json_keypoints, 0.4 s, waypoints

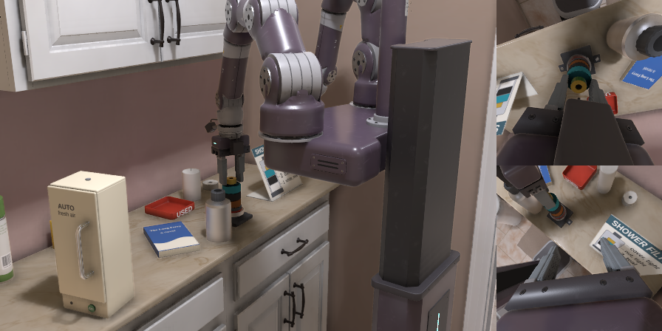R 372 -233 208, 32 44 -84, 80 -60 0, 77. L 413 -42 123, 0 1 -100, 36 93 0, 42. Base. Camera -566 1116 614, 60 -75 -29, -79 -62 -1
{"right": {"points": [333.0, -285.3, 308.5, 332.9, -203.7, 208.0, 410.6, -261.5, 207.7]}, "left": {"points": [413.7, -42.7, 243.5, 424.4, -13.3, 123.6, 401.9, -70.7, 123.3]}, "base": [0.0, 0.0, 0.000]}

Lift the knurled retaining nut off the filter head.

{"right": {"points": [333.1, -285.3, 308.4, 333.0, -203.8, 207.9, 410.7, -261.6, 207.7]}, "left": {"points": [413.6, -42.7, 243.5, 420.7, -22.6, 123.6, 405.6, -61.4, 123.4]}}
